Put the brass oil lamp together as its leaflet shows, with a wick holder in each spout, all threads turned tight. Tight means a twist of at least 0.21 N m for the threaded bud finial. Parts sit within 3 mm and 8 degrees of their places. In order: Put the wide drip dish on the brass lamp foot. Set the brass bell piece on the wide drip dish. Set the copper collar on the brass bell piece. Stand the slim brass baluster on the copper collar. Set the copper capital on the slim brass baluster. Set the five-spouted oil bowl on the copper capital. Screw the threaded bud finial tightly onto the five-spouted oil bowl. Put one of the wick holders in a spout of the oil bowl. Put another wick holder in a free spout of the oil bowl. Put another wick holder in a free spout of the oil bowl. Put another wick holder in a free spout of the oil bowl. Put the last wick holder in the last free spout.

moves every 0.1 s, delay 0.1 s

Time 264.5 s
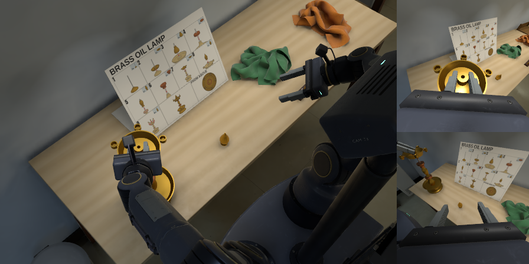C555 R554728445419557511514500599071e617653374 L455727396489554583599500513025e498652293

L501498501
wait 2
L501499499
hold
L501500499
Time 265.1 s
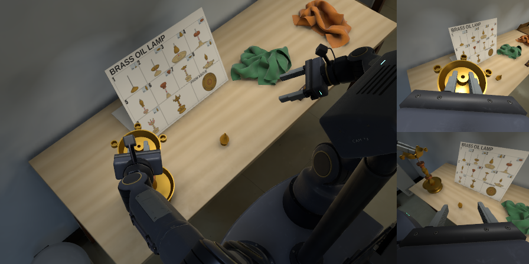C555 R554728445419557511514500599071e617653374 L455726396488553584599500513025e498652293

L501501499
L501502499
L501503500
L501503500
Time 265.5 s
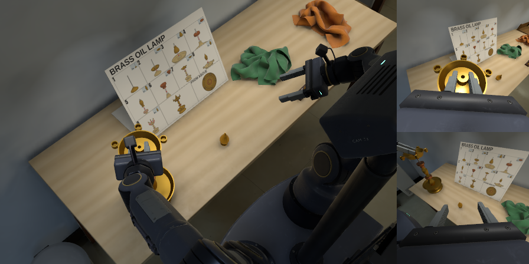C555 R554728445419557511514500599071e617653374 L455727396488553584599500513025e497652293

L500502499
L500502499
L500502499
hold
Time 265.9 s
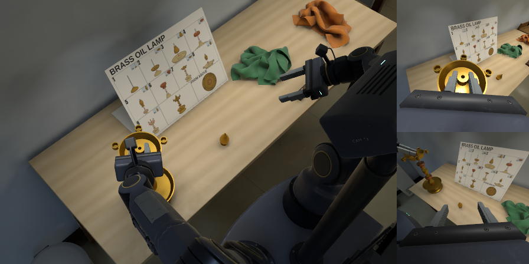C555 R554728445419557511514500599071e617653374 L455729396489553584599500513025e496652294

hold
L501499499
hold
hold
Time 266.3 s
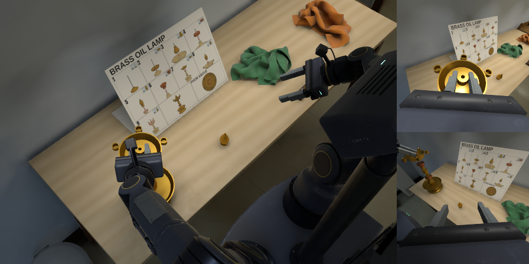C555 R554728445419557511514500599071e617653374 L455730396488553584599500513025e496652294

L500507499
L500514499
L500515500
L501511499500499500500
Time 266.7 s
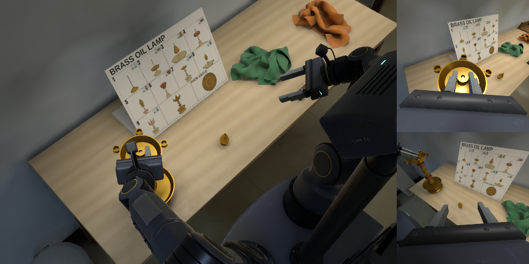C555 R554728445419557511514500599071e617653374 L455734396489553584599500513025e494652296

L501507499
L501504499500500500525
L501502500
hold
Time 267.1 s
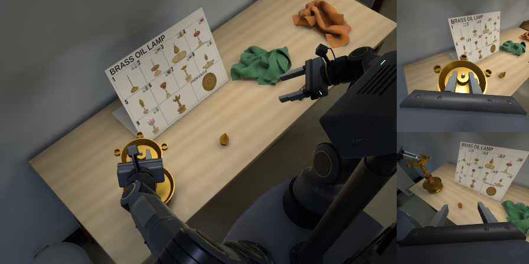C555 R554728445419557511514500599071e617653374 L455737396488553584599500514025e491652297

hold
hold
hold
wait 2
L501490491
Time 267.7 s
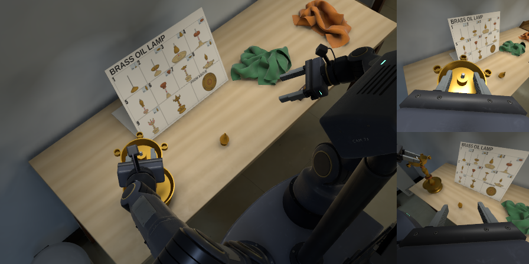C555 R554728445419557511514500599071e617653374 L455737396488553584599500514050e491652298

L503481483500502500500
L506478483498504500500
L510481490494506499500
L516487502491509499500
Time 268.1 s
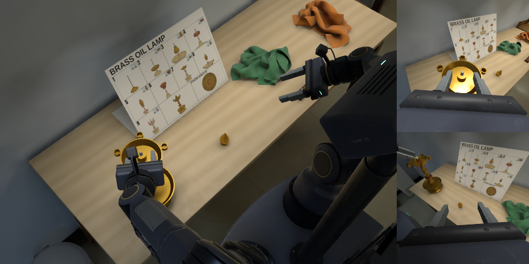C555 R554728445419557511514500599071e617653374 L457731391491554584599500511050e499652292

L523492513489512499503
L528497521488514500500
L531502525487514501504
L533507529487514501500
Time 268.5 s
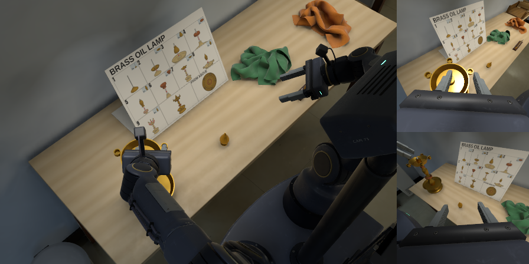C555 R554728445419557511514500599071e617653374 L466727396504566575600500494050e499652292

L533510530488514502500
L534514531488514503500
L535517532488514503503
L535521532488513504500
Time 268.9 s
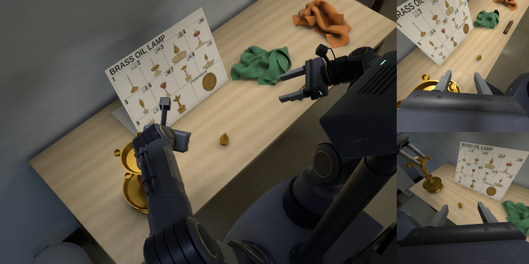C555 R554728445419557511514500599071e617653373 L480731409516580558596500473054e485653304

L534524531488513505500
L533527530489513505500
L532530529489512506500
L531532527489512507500
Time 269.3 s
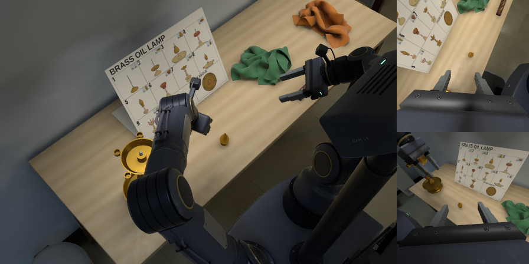C555 R554728445419557512514500599071e617654373 L495742423520590539589500454057e478656329

L530535526489512507503
L527537524490511507500
L526538522490511508500e516525556
L524542520490512509500
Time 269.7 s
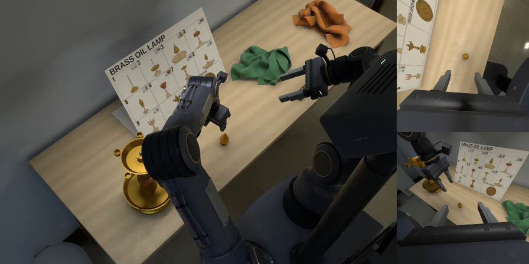C555 R554728445419557511514500599071e617654373 L508757434516597520580500440057e482664355

L520542517491511509500
L514536511493510508500
L509527505494508507500
L504518501497505504500
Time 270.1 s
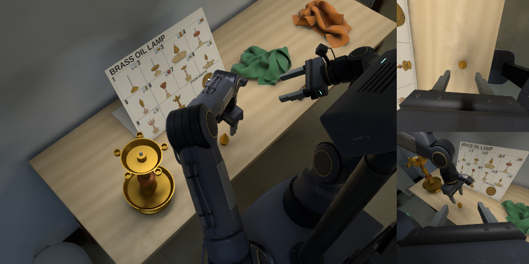C555 R554728446419557511514500599071e617653374 L516773442506600505570499428060e491676376

L501509500499503502500
hold
L500500499
hold
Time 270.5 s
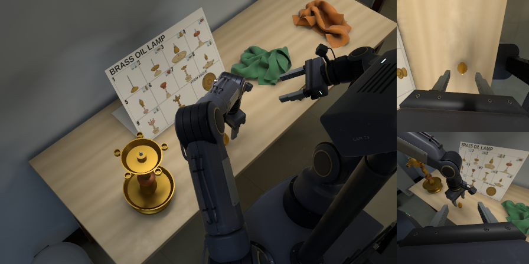C555 R554728445419557511514500599071e617653374 L518780443500600500564500423060e495680380

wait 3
L500499498
hold
L499499498
hold
L500499498
hold
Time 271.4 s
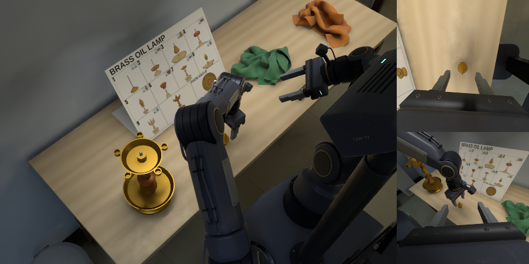C555 R554728445419557511514500599071e617653374 L517780443501600500564500423060e494680380

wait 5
L500508499
L499516499
L499520499500500501500
L499520499
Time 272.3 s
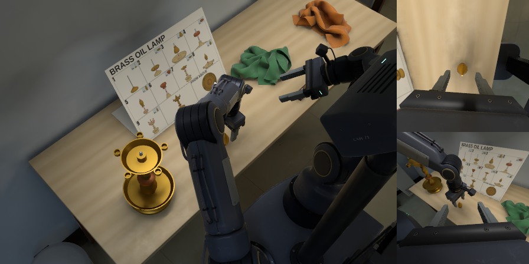C555 R554728445419557511514500599071e617653374 L517783443501600500564500423060e495682381

L499520499500499500500e498512508
L499519499e497512507
L499514499500500500500
L500508499
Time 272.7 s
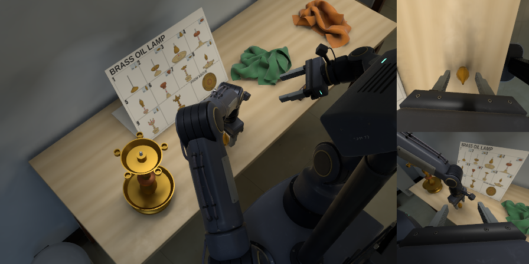C555 R554728445419557511514500599071e617653374 L517793443500600500565500424060e495686384

L500503498
hold
hold
L500499499500500500460
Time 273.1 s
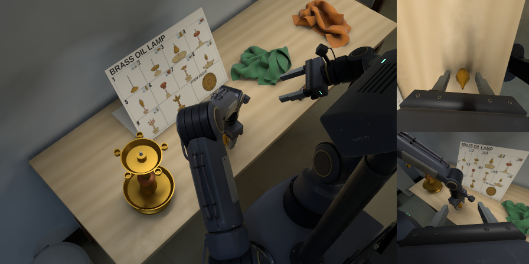C555 R554728445419557511514500599071e617653374 L517795443500600500565500424060e495688385

L500499499500500500460
L500499499500500500460
L500499499
L500499499500500500460
L500499499500500500467
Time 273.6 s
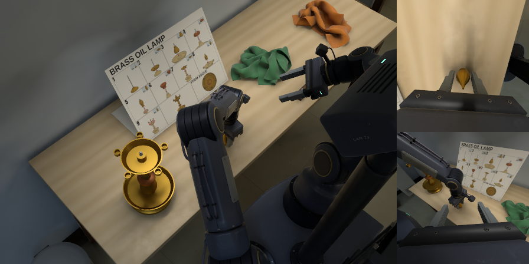C555 R554728445419557511514500599071e617653374 L517795443500600499565500424041e495688385

hold
hold
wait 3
L500491499501500500500
L498482498
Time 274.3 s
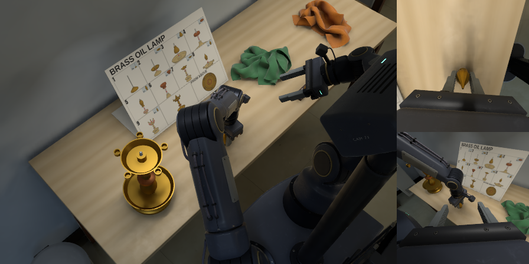C555 R554728445419557511514500599071e617653374 L517795443500600499565500424031e495688385

L493472495
L488465491
L482459486
L476456482e482475471
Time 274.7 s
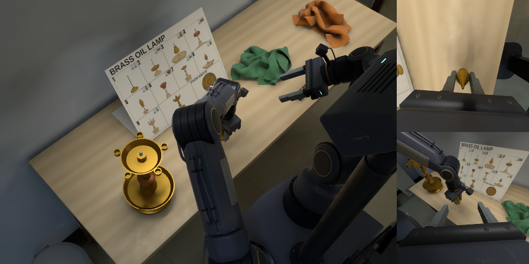C555 R554728445419557511514500599071e617653374 L514785441500600500565500424031e493681380

L474459479
L473460477
L472460476
L472461476500501500500
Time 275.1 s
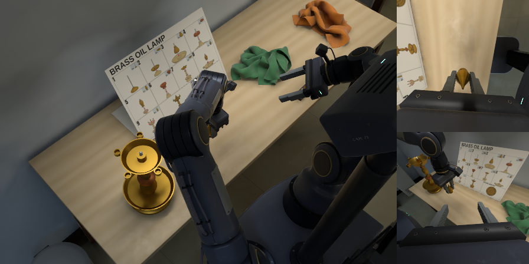C555 R554728445419557511514500599071e617653374 L501765432500600500565501424031e486670366

L472462476
L470462474
L470465474
L469466473
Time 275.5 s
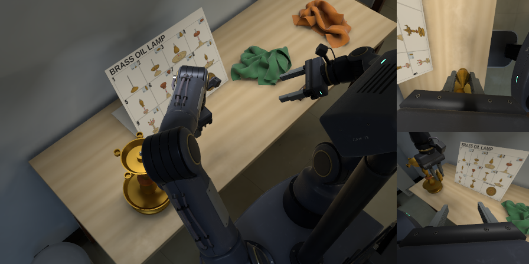C555 R554728445419557511514500599071e617653374 L489749421500600501564501423031e481662350

L468466472e493491466
L469467472
L467468471
L466470471
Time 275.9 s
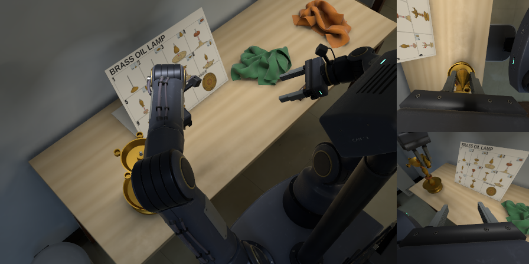C555 R554728445419557511514500599071e617653374 L475735410500600501564501423031e479657335

L465475470
L466480470
L472490474
L479500481
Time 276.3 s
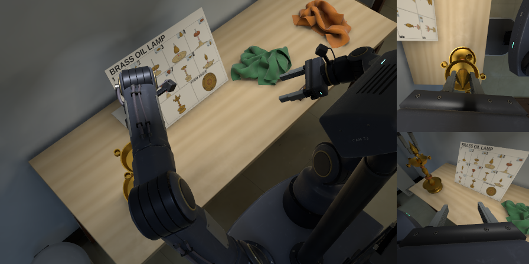C555 R554728445419557511514500599071e617653374 L460725397500600501564501423031e479655323

L489506490
L496506495
L500503498
hold
